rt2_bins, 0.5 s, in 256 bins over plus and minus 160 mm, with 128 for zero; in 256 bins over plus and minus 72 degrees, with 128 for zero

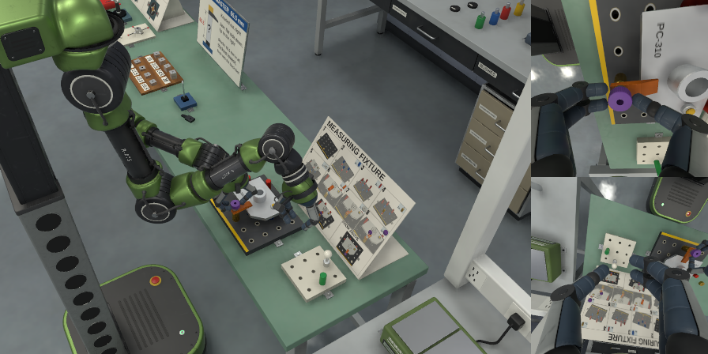R 423 -463 318, 0 0 -100, -36 93 0, 28, tips 0 -23 146, 12 22 146, -12 22 147. L 396 -159 85, -2 1 -100, 98 -18 -2, 29, tips 0 24 130, 12 -22 131, -12 -22 131. Base. Camera -77 -1159 1367, 35 60 -72, 86 -50 0

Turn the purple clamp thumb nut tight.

0 128 128 128 128 128 128 198 128 128 128 128 128 128 128 128 128 128 128 128 128 128 229 190 128 128 128 128 128 128 128 127 128 128 128 128
